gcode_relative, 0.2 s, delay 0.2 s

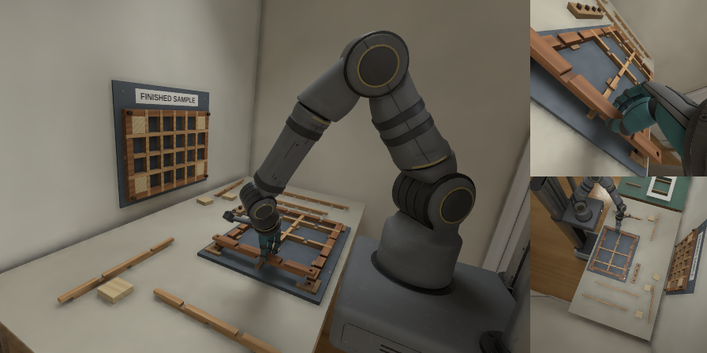R 373 -12 858, 0 0 -100, -6 -100 0, 17, tips 13 25 104, 19 55 105, 5 55 104. Base. Camera 154 546 1236, 39 -88 -27, -90 -43 9

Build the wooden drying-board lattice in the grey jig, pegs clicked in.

G91 G1 X0.2 Y-0.4 Z-5.1 A-0.3 B0.8 C0.9 S2.3
